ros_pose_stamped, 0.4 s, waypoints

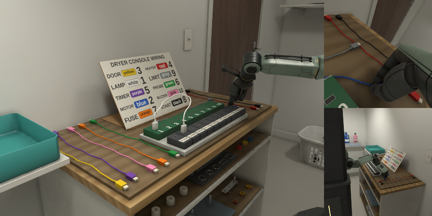R 233 -558 883, 11 -24 -97, -92 -38 -1, 0, tips 20 45 149, 22 67 150, 8 52 89, -14 49 80. Base. Camera 1334 -3 1267, -71 -63 -32, -67 74 0
pose: {position: {x: 0.2328, y: -0.5576, z: 0.8828}, orientation: {x: 0.824, y: -0.551, z: 0.111, w: 0.069}}
gripper: {position: 0.0000}
thumb: {thumb_x: 0.0198, thumb_y: 0.0450, thumb_z: 0.1485}
index: {index_x: 0.0219, index_y: 0.0671, index_z: 0.1501}
middle: {middle_x: 0.0079, middle_y: 0.0522, middle_z: 0.0893}
ring: {ring_x: -0.0136, ring_y: 0.0486, ring_z: 0.0796}
base: {forward: 0.0000, left: 0.0000, turn_left: 0.000}

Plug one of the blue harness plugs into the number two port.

pose: {position: {x: 0.2364, y: -0.5030, z: 0.8827}, orientation: {x: 0.746, y: -0.655, z: 0.094, w: 0.082}}
thumb: {thumb_x: 0.0195, thumb_y: 0.0448, thumb_z: 0.1485}
index: {index_x: 0.0217, index_y: 0.0669, index_z: 0.1506}
middle: {middle_x: 0.0078, middle_y: 0.0522, middle_z: 0.0894}
ring: {ring_x: -0.0135, ring_y: 0.0483, ring_z: 0.0792}
base: {forward: 0.0001, left: 0.0000, turn_left: 0.000}
